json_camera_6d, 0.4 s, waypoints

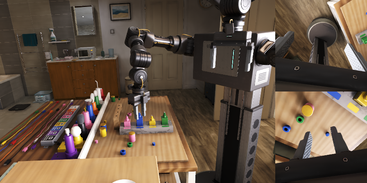R 12 121 1013, 5 95 31, 71 -25 66, 41. L 332 -92 721, 5 95 30, -72 -17 67, 110. Base. Camera 580, -5 -95 -30
{"right": {"position": [0.012, 0.121, 1.013], "rotation": [-0.701, -0.184, 0.689, 0.711, -0.253, 0.656], "gripper": 0.041}, "left": {"position": [0.332, -0.092, 0.721], "rotation": [-0.693, 0.247, -0.678, -0.720, -0.174, 0.672], "gripper": 0.110}, "base": [0.000, 0.000, 0.000]}

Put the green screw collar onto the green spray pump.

{"right": {"position": [-0.039, 0.190, 0.987], "rotation": [-0.526, -0.233, 0.818, 0.849, -0.199, 0.489], "gripper": 0.041}, "left": {"position": [0.331, -0.092, 0.721], "rotation": [-0.693, 0.248, -0.677, -0.720, -0.174, 0.672], "gripper": 0.110}, "base": [0.000, 0.000, -0.001]}
